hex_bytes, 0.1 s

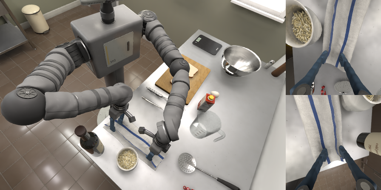R -84 786 281, -14 96 -25, -58 -28 -77, 42. L 110 772 138, -10 99 -14, 59 17 79, 42. Camera 815, 7 85 52, 100 -8 0

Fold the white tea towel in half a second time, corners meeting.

7CD87F7EC7A17FD7FFB177F47E37C580C80773CA93
